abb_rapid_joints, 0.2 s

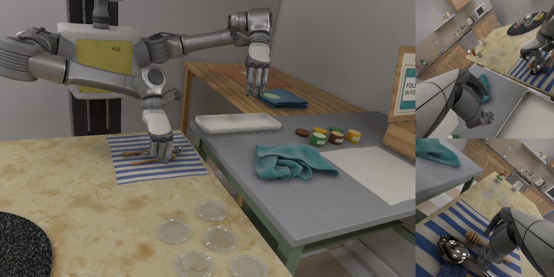R joints 93 33 -86 103 57 -81 101, 679 35 773, -1 0 -100, 99 -11 0, 17, tips 16 25 121, 18 71 124, 7 47 79, -11 44 70. L joints 87 87 -63 109 98 -66 20, 640 345 964, 0 -1 -100, -90 44 -1, 39, tips 14 -23 134, 25 -78 136, 6 -78 135, -11 -80 131. Torso joints 465. Base. Camera 1417 -284 1245, -76 48 -44, 48 87 13
T_ROB_R: MoveAbsJ [92.8,33.1,-86.4,103.1,57.1,-81.3,101.0], vmax, fine, tool0;
T_ROB_R: g_MoveTo 17.2;
T_ROB_R: Set_thumb [15.6,25.3,121.4];
T_ROB_R: Set_index [17.8,71.0,123.5];
T_ROB_R: Set_middle [7.0,46.5,78.8];
T_ROB_R: Set_ring [-10.9,43.7,70.1];
T_ROB_L: MoveAbsJ [87.1,86.9,-63.3,109.4,98.0,-65.6,20.3], vmax, fine, tool0;
T_ROB_L: g_MoveTo 39.3;
T_ROB_L: Set_thumb [14.0,-22.8,133.9];
T_ROB_L: Set_index [24.7,-78.3,135.6];
T_ROB_L: Set_middle [6.3,-78.4,135.3];
T_ROB_L: Set_ring [-11.2,-79.7,131.3];
Set_torso [465.0];
Set_base [0.0,0.0,0.0];

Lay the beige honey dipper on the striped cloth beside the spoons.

T_ROB_R: MoveAbsJ [92.9,33.1,-86.4,102.9,57.1,-81.2,100.8], vmax, fine, tool0;
T_ROB_R: g_MoveTo 17.5;
T_ROB_R: Set_thumb [15.6,26.3,122.4];
T_ROB_R: Set_index [17.6,70.6,123.4];
T_ROB_R: Set_middle [7.0,46.6,79.2];
T_ROB_R: Set_ring [-10.9,43.6,70.7];
T_ROB_L: g_MoveTo 39.2;
T_ROB_L: Set_thumb [13.9,-22.8,133.8];
T_ROB_L: Set_index [24.7,-77.5,135.6];
T_ROB_L: Set_middle [6.3,-78.0,135.3];
T_ROB_L: Set_ring [-11.2,-79.6,131.3];
Set_base [0.2,-0.1,0.0];
